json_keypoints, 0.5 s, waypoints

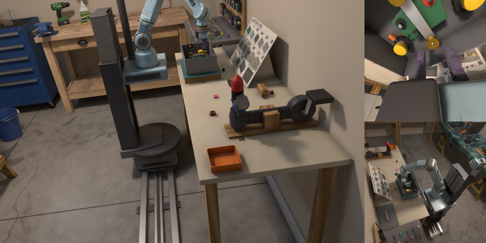R 425 -216 983, -1 1 -100, 38 92 0, 34. Base. Camera 226 -1924 1539, 1 85 -52, 99 -7 -11
{"arm": {"points": [425.7, -216.4, 1102.5, 414.7, -240.3, 982.4, 435.2, -190.7, 982.7]}, "base": [0.0, 0.0, 0.000]}

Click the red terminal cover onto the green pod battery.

{"arm": {"points": [426.0, -216.3, 1128.1, 414.8, -240.2, 1008.0, 435.4, -190.7, 1008.2]}}
